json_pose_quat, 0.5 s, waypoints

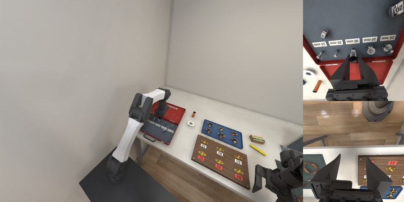R 397 -302 76, 1 -1 -100, 1 100 -1, 75. L 519 339 51, 12 1 -99, -11 99 -1, 24. Camera 22 51 713, 62 46 -64, 60 -80 0
{"right": {"position": [0.397, -0.302, 0.076], "rotation": [0.007, 0.006, 1.000, -0.007], "gripper": 0.075}, "left": {"position": [0.519, 0.339, 0.051], "rotation": [0.060, -0.057, 0.997, 0.000], "gripper": 0.024}}

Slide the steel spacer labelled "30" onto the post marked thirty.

{"left": {"position": [0.520, 0.340, 0.033], "rotation": [0.063, -0.057, 0.996, 0.000], "gripper": 0.022}}
